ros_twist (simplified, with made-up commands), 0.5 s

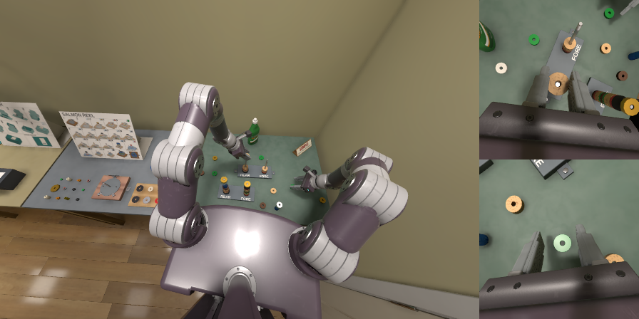R 419 -234 58, 20 54 -82, 94 -34 0, 50. L 472 56 196, 19 -50 -84, -94 -35 -1, 31. Base. Camera 10 11 915, 51 10 -86, 18 -98 0

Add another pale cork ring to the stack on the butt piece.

right_twist: {linear: {x: -0.001, y: 0.001, z: -0.004}, angular: {x: 0.00, y: 0.00, z: 0.00}}
right_gripper: {position: 0.050}
left_twist: {linear: {x: 0.000, y: 0.003, z: -0.122}, angular: {x: -0.08, y: -0.03, z: 0.00}}
left_gripper: {position: 0.029}
cmd_vel: {linear: {x: 0.000, y: 0.000}, angular: {z: 0.000}}
